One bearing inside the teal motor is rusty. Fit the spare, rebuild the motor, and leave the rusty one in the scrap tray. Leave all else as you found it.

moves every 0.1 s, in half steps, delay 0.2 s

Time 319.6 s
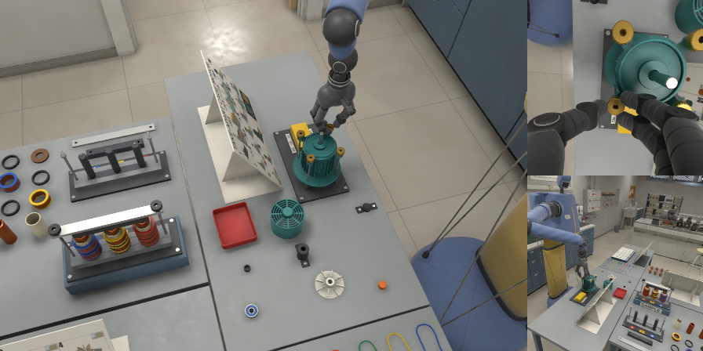C556 R551789498498600499410498456012t500480677i515516678m485513678e587665593

R500498500500404500500m500493497
R500498500500404500500
R500498500500404500500
R500498500500402500500e500492500
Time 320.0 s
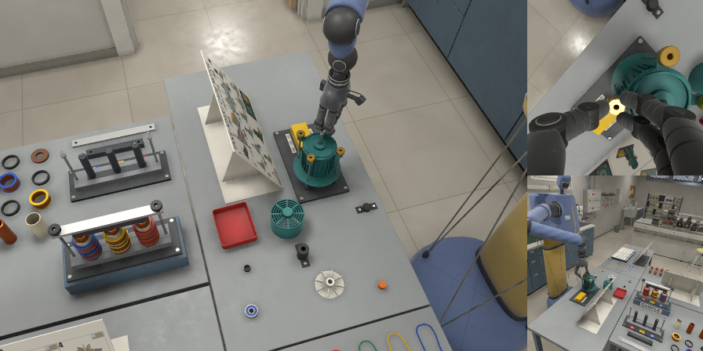C556 R551789498499600498460498408010t500481676i515515678m485513677e588663593

R502498499500402500500
R501498497500400500500
R501498497500400500500e493490492
R501498497500402500500
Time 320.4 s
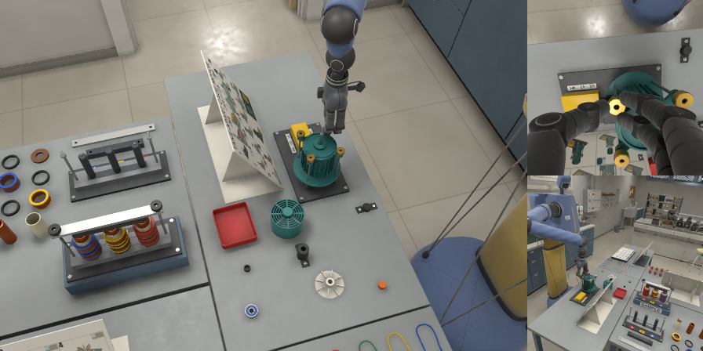C556 R551789498500600498530498404010t500482676i515515678m485513677e587662592

R501498497501402502500
R501500497501398502500t500508498i500490497m500496499
R501500497500400500500t500503499i500493498m500499500e492492490
R501500497500400500500
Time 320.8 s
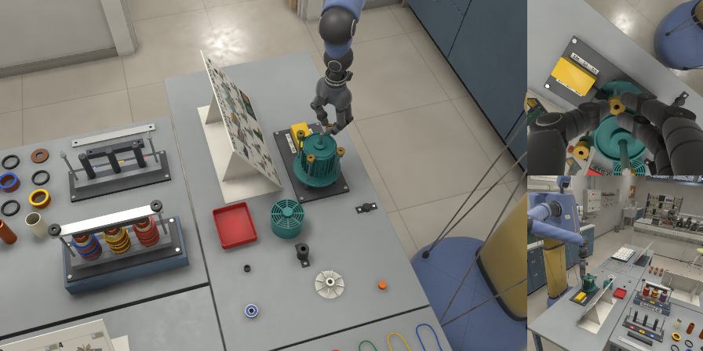C556 R551789498501600499585498448008t500482676i515515678m485512677e585660591

R501500497500402500500
R502500499500402500500i500493498e495492493
R504500498500400500500
R503500497501398502500e492488490
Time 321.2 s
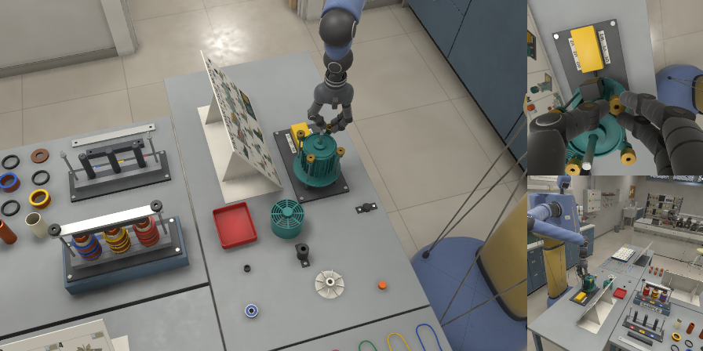C556 R551789497502600500598498517010t500482676i515515678m485513677e583658589

R501500497501400502500
R501500497500402500500
R504502498500402500500
R504502498500400500500e501494502
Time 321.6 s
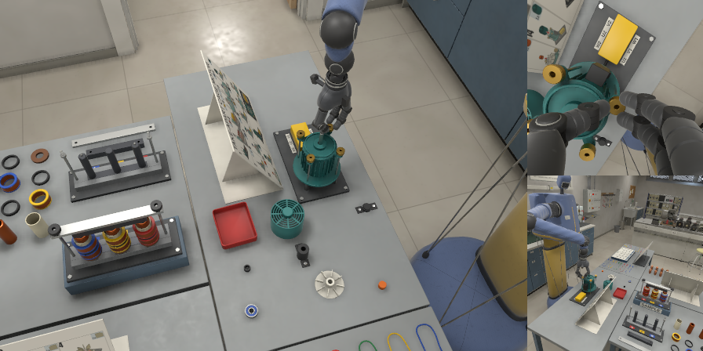C556 R551789497501600502562498579009t500482676i515515678m485513677e582655587

R504500498500400500500
R504500498500402500500e499490498
R504502498500400500500
R504502498498400501500
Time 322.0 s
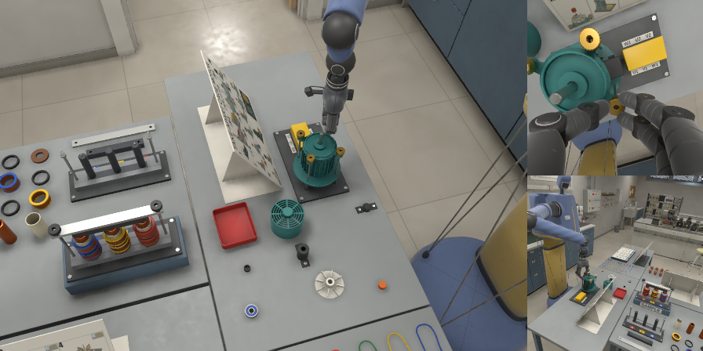C556 R551788497500600502494498600009t500482676i515514678m485513677e581653586

R504500500498398501500e507494506
R504500500498400501500
R504502498500422500500
R504502498500462500500
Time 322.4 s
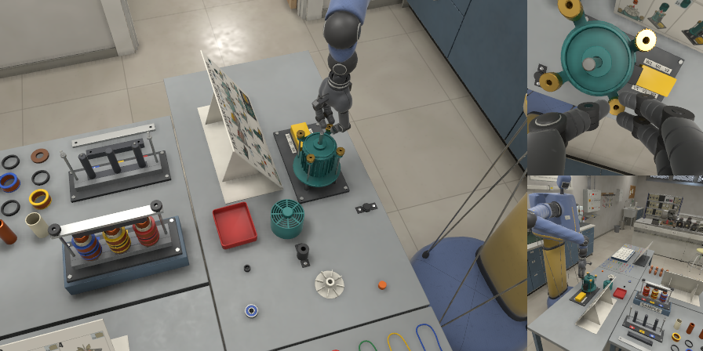C556 R551788497499600501429498571009t500481676i515514678m485513677e582651586

hold
R502502499500500500500
hold
hold
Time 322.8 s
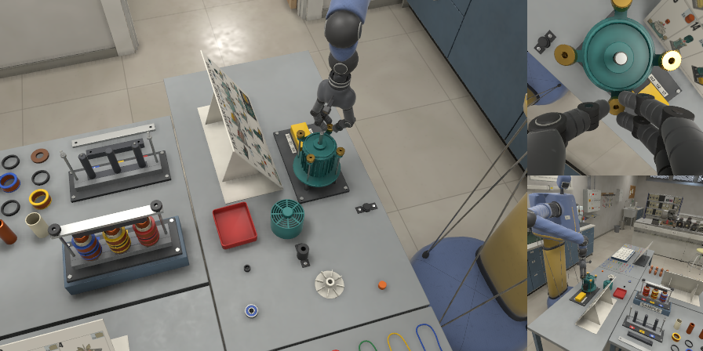C556 R551789497499600501413498550009t500481676i515514678m485513677e582651587

R504500498t500502500i500498499m500499500
R504500498501506502500t500501500i500500501m500501500e505516507
R504498498501516502500t500498500i500502500m500502500e510530513
R502496499500530500500t500497500i500503500m500503500
R502486499500558500500t500496500i500504500m500504500
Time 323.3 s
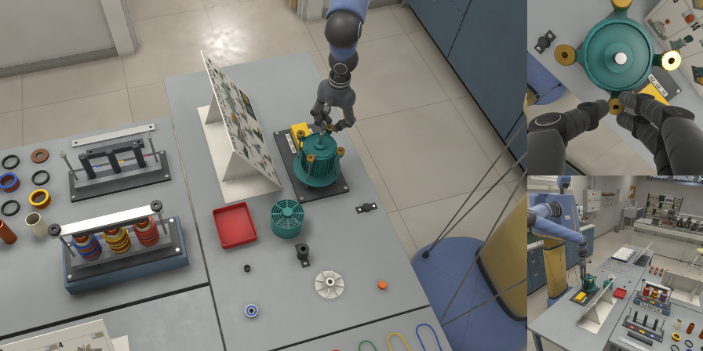C556 R551788497498600501415498552010t500481677i515514678m485513677e583654588

R503474497500582500500t500495500i500508500m500507501
R503462497500596500500t500497500e508492510
R503454497499598498500t500499500i500504500m500505501e512486513
R501450497498598501500e518488517
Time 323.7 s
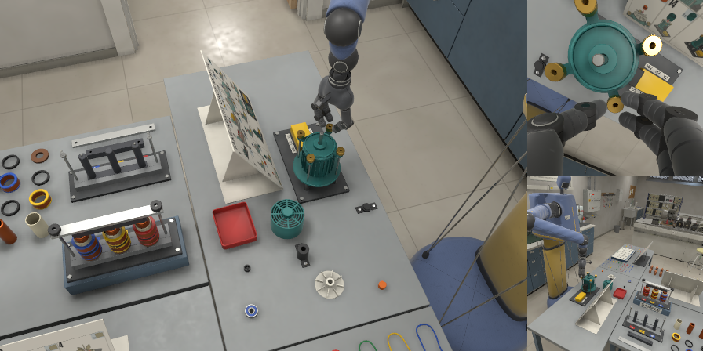C556 R551785497499600501446498584021t500476677i515520678m485519678e584654589

R504454498500598500500e515494516
R502458499500590500500e510482509
R501470497500578500500e507482506
R503486497500552500500e506496504
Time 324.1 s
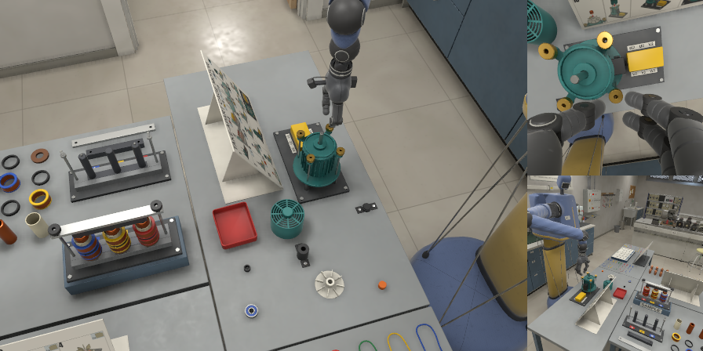C556 R551776497500600500514500599024t500476677i515522678m485522678e587651591

R503492497500524500500
R504496498
hold
hold
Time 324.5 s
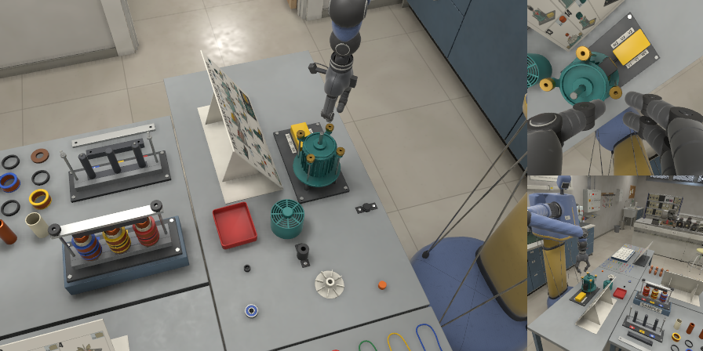C556 R551773497500600500544500590024t500476677i515522678m485522678e587650591

R504488498
R503480497
R501482497
hold
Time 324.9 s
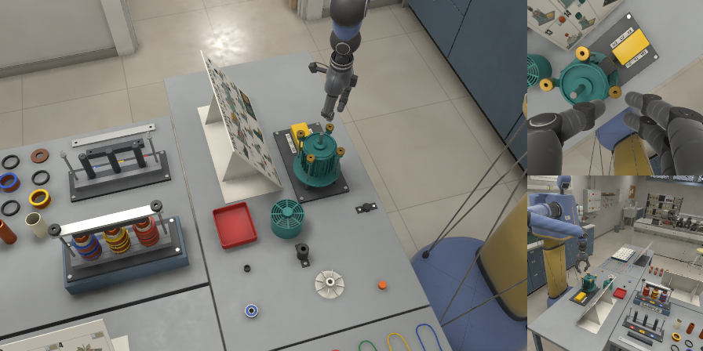C556 R552772497500600500544500590024t500476677i515522678m485522678e587649592

R502496499
hold
Ri500501500m500501500
Rt500491504i500510503m500510503
Rt500469507i500532506m500532506
Rt500450504i500554503m500554503
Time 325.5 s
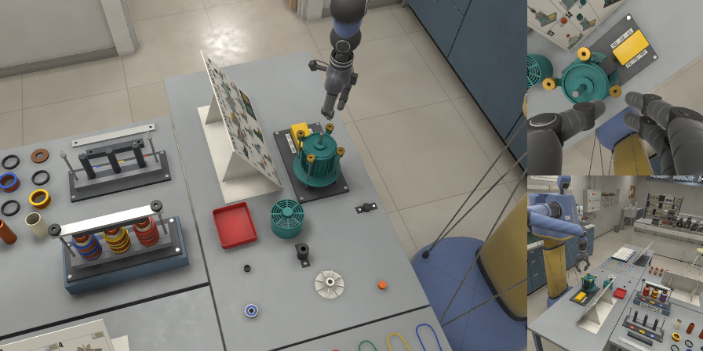C556 R551771497500600500544500590027t500474677i515524679m485524679e588649592

Rt500444497i500555497m500555497
Ri500540494m500540494
Rt500478494
Rt500492497
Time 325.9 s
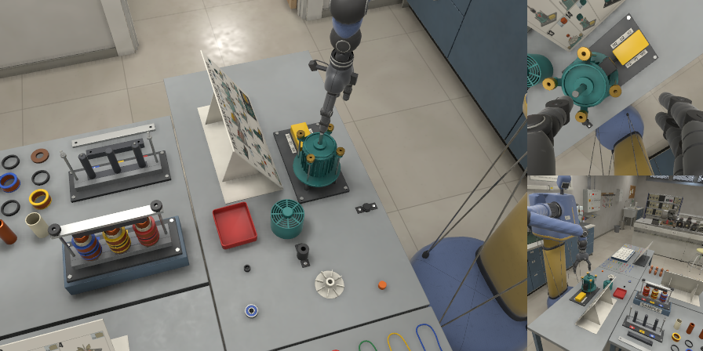C556 R551771497500600500544500590144t500416680i515583681m485582681e588649592

Ri500502499
R504496498500502500500t500503499i500497499m500497499
R502490499500516500500t500511499i500488499m500489499
R500488500502534499500t500511499
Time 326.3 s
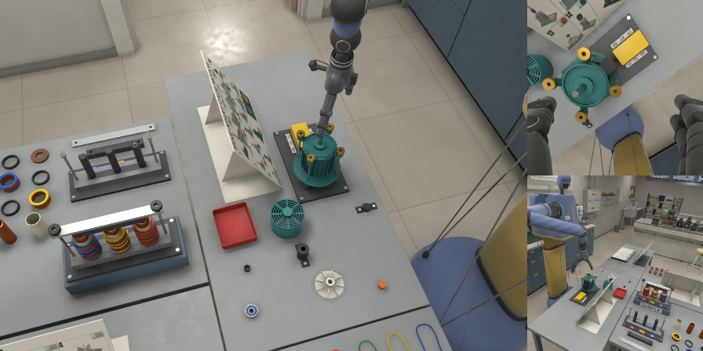C556 R551771497500600500544500590152t500409677i515589679m485589679e588649592

R499500498502554499500t500511500i500489500m500489500e498504501
R501518497502568499500t500508500i500489500m500488500
R502526499502576499500t500507500i500488500m500488500
R504526498500578500500t500506500i500489500m500489500e501518502
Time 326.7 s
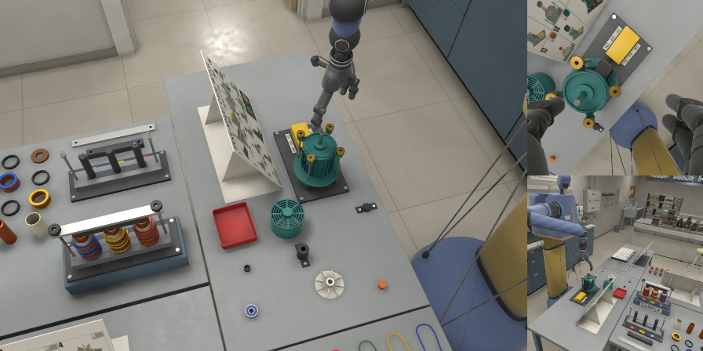C556 R551771497500600501573499568129t500423677i515575678m485574678e587650591

R502522499500580500500t500506500i500489500m500488500e501514502
R504522498500578500500t500507500i500488500m500488500e502518504
R504522498500580500500t500508500i500488500m500488500e501520502
R504526498500578500500t500509500i500488500m500488500e501520502
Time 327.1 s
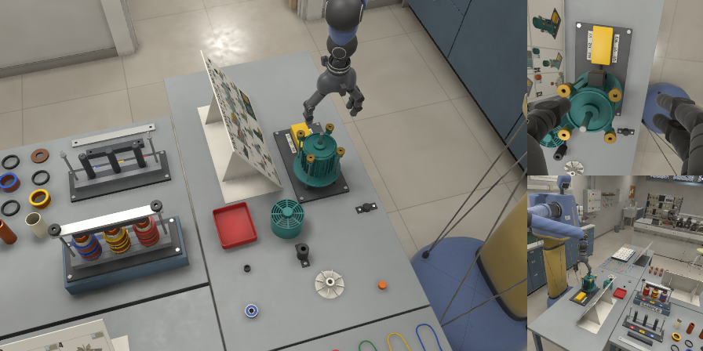C556 R551777497501600500598499517106t500431677i515560678m485560678e586653591

R502528499500578500500t500509500i500488497m500488497
R502534499499574498500t500509500i500488492m500488492
R504544498499554498500t500509500i500488487m500488486
R504550498500530500500t500509500i500488485m500488485
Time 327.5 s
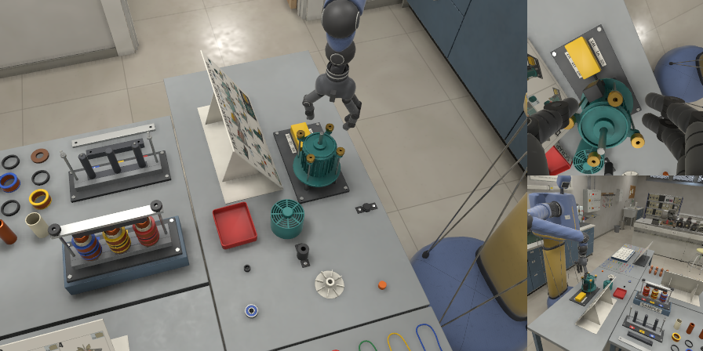C556 R551784498502600499593498462081t500441677i515545675m485544675e586657591

R502546499t500510496i500489489m500489489
R502532499t500512490i500490494m500490495
R504514498t500512486i500498499m500498499
Rt500512486i500496500m500496500
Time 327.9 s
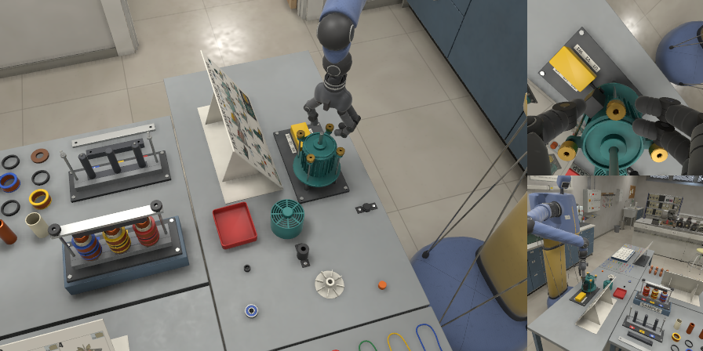C556 R551793497503600499587497450053t500454673i515531660m485530660e584662589

R504498498t500510491i500497500
Rt500508495
Rt500506499
Rt500495504i500499500m500499500
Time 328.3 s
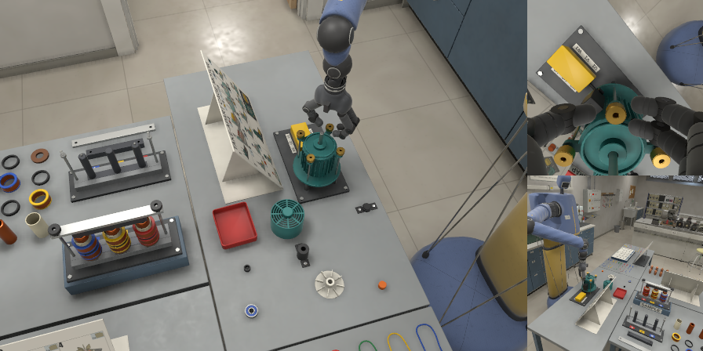C556 R551794498502600499587497450036t500468659i515527660m485527660e584663589

Rt500499500i500497499m500497499
Rt500503499i500499500m500499500
Ri500501500
Ri500501500m500501500
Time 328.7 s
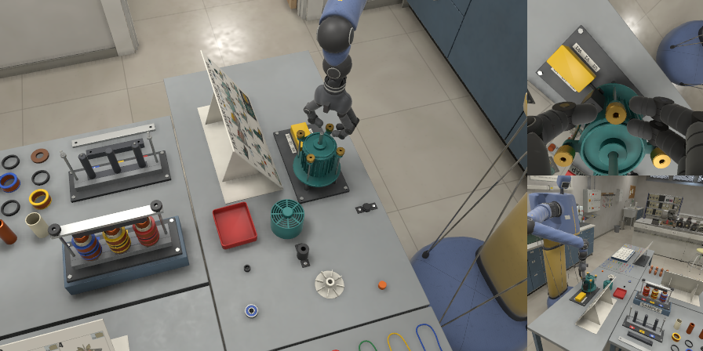C556 R551794497502600499587497451034t500468660i515525660m485525660e584663590

Rm500501500
Rt500504500i500496500m500496500
R502496499t500505500i500495500
Rm500495500e503494503
R502496499t500504500i500495500m500495500
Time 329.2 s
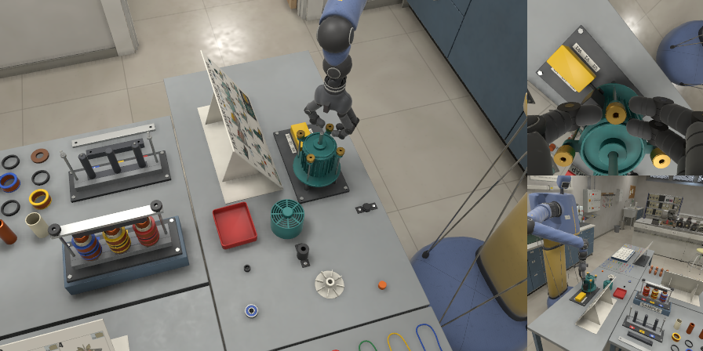C556 R551794498502600499587497451025t500475659i515523660m485523660e584663590

Rt500503500i500495500m500495500
Rt500503500i500495500m500495500
Rt500503500i500495500m500495500
Rt500499500i500495500m500495500
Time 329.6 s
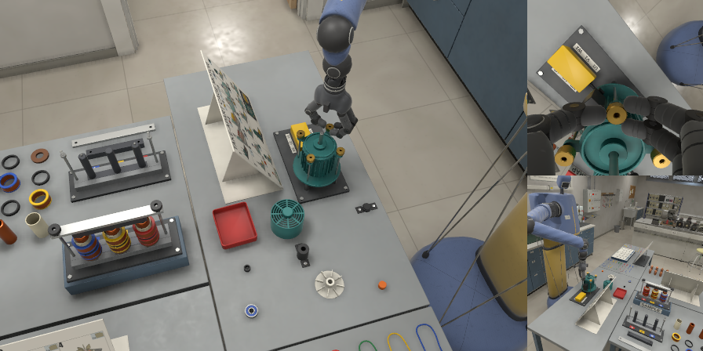C556 R551794498502600499587497451016t500479659i515518660m485517660e584662589

Rt500500499i500499500m500500499
Rt500502498i500499499m500499499
Rt500505497i500498498m500499498
Ri500497498m500497499
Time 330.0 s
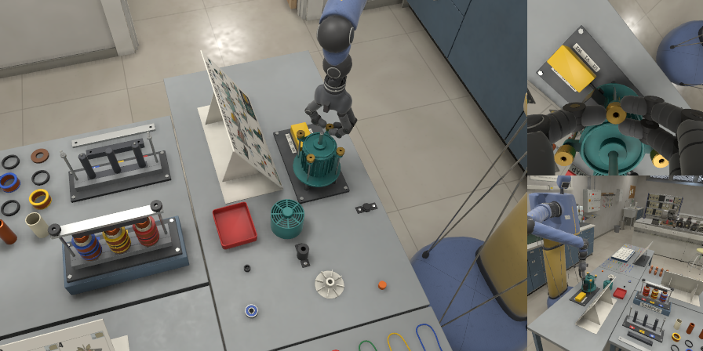C556 R551794498502600499587497451015t500479658i515516660m485516660e584662589

Rt500505498i500496498m500496498
Rt500504499m500496499
hold
hold
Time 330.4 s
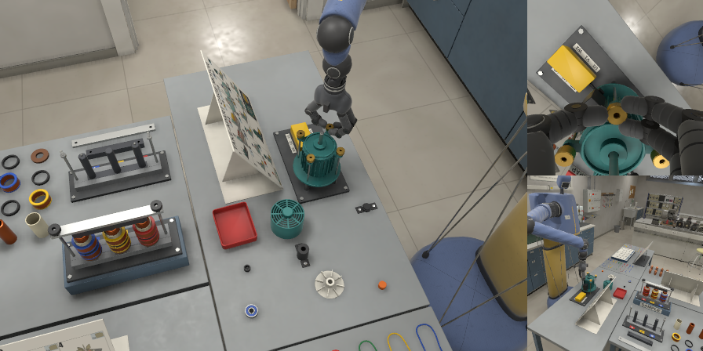C556 R551794498502600499587497451012t500481658i515516660m485515660e584662589

hold
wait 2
R502490499
R502482499
R504472498
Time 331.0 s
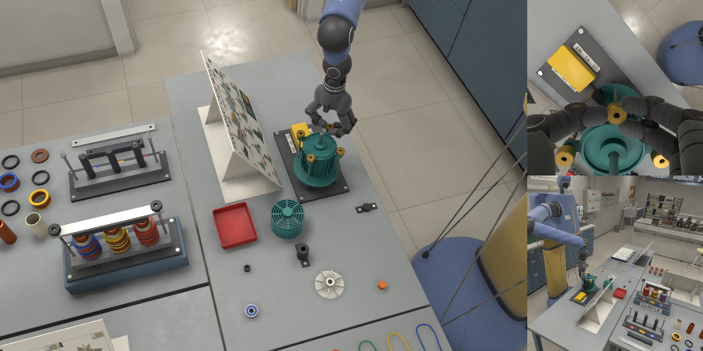C556 R551794498502600499587497451012t500481658i515516660m485515660e584662590

R504468498
R503474497
hold
hold
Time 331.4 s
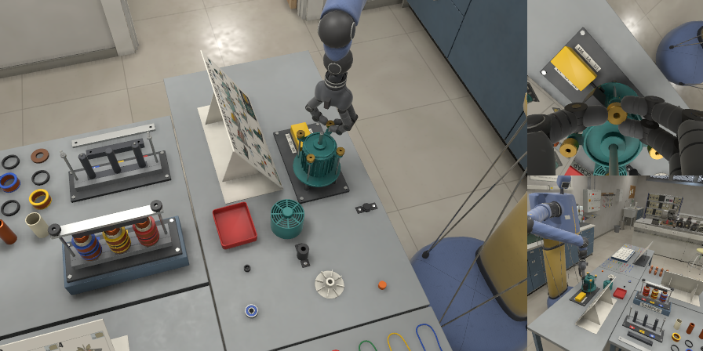C556 R551789498502600499587498451012t500481658i515516660m485515660e585660591

R502498499
R503496501
R502482504e507488508
R498472512500496500500
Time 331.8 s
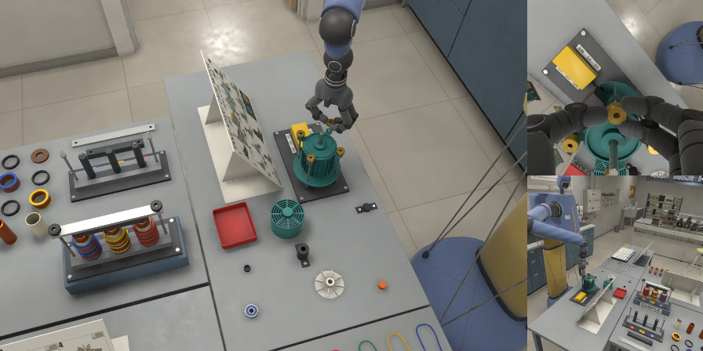C556 R551789498502600499587497451012t500481658i515516660m485515660e585660591

R491482532500490500500
R483502554500486500500
R476526574500480500500
R474542584500472500500
